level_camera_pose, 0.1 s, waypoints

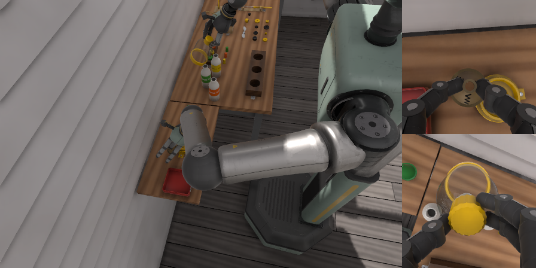R -15 712 958, -47 87 16, -16 -26 95, 29, tips 0 -25 144, 23 17 146, 0 22 146, -23 80 145. L -202 909 555, -54 82 20, 36 1 93, 10, tips 0 15 145, 23 -88 141, 0 -12 147, -23 -88 141. Base. Camera 1044, -7 84 54, 100 8 0
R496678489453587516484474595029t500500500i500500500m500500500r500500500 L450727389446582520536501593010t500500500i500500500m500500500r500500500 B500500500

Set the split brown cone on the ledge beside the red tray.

R496678489454587516483474595015t500525490i500480492m500481493 L438730374445582519532500595000t500493498i500505502m500510497r500505502
